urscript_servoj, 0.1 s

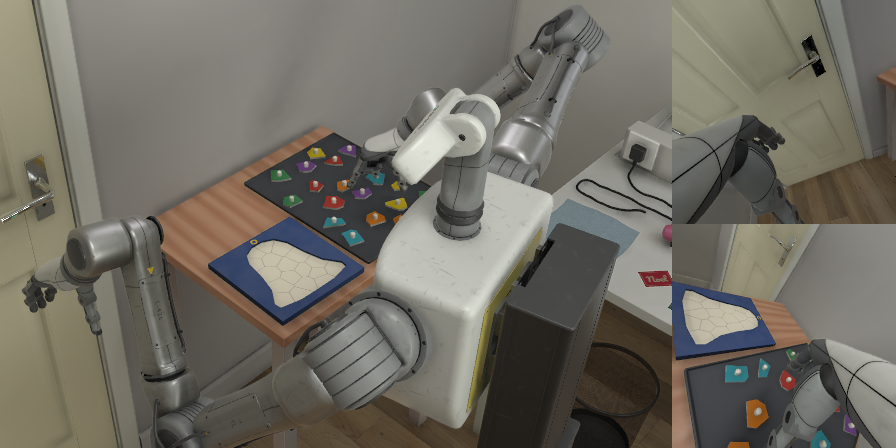R joints -1 109 -44 122 53 -6 34, 445 -522 103, 0 0 -100, 93 37 0, 73, tips 9 -10 133, 17 110 135, 7 47 80, -11 43 71. L joints 37 12 -6 117 9 -115 20, 635 226 224, 0 0 -100, -100 0 0, 104, tips 9 10 133, 25 -112 135, 6 -113 135, -11 -113 131. Torso joints 741. Base. Camera -297 971 1341, 38 -68 -63, -86 -51 3
servoj([-0.0229, 1.9071, -0.7648, 2.1318, 0.9255, -0.1060, 0.6004]) # right
rq_move(76) # right
set_thumb([0.009, -0.010, 0.133]) # right
set_index([0.017, 0.110, 0.135]) # right
set_middle([0.007, 0.047, 0.080]) # right
set_ring([-0.011, 0.043, 0.071]) # right
servoj([0.6479, 0.2024, -0.0983, 2.0491, 0.1524, -2.0109, 0.3465]) # left
rq_move(0) # left
set_thumb([0.009, 0.010, 0.133]) # left
set_index([0.025, -0.112, 0.135]) # left
set_middle([0.006, -0.113, 0.135]) # left
set_ring([-0.011, -0.113, 0.131]) # left
set_torso([0.741])
set_base([0.000, 0.000, 0.0000])

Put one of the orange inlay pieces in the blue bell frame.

servoj([-0.0289, 1.9083, -0.7638, 2.1311, 0.9094, -0.1007, 0.6150]) # right
set_index([0.017, 0.112, 0.135]) # right
set_middle([0.006, 0.047, 0.081]) # right
set_ring([-0.011, 0.043, 0.072]) # right
set_base([0.000, 0.000, 0.0004])
